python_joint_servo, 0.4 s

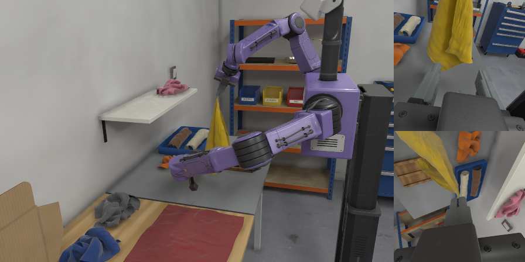R joints 158 6 51 102 -29 -93 -1, 475 -73 420, 41 -38 -83, 91 17 38, 1. L joints 82 54 71 87 16 -74 -93, 487 115 193, -18 -96 -20, -98 18 0, 59. Torso joints 805. Base. Camera 148 1323 732, 28 -90 -32, -96 -29 -3
right.servo_j([2.752, 0.106, 0.887, 1.775, -0.509, -1.630, -0.022])
right.gripper.move(0.001)
left.servo_j([1.425, 0.936, 1.241, 1.516, 0.287, -1.294, -1.615])
left.gripper.move(0.059)
torso.move(0.805)
base.move(0.000, 0.000, 0.000)

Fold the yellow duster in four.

right.gripper.move(0.003)
